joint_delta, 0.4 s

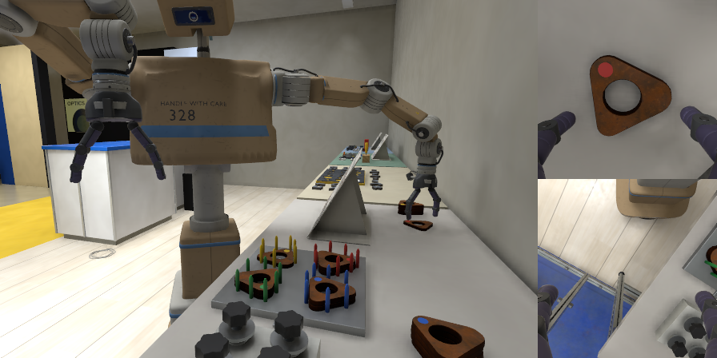R joints 115 19 -102 102 -82 22 82, 375 -163 267, 0 0 -100, 0 100 0, 126, tips 0 -74 146, 0 74 147. L joints 81 97 -127 59 -49 23 -24, 80 740 46, 0 0 -100, -11 99 0, 100, tips 0 59 147, 0 -58 146. Torso joints 617. Base. Camera 984 -7 352, -96 21 -17, 21 98 0

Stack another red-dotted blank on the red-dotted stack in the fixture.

Ri500500500 L494501483488522516507499t500500500i500500500 B500500500
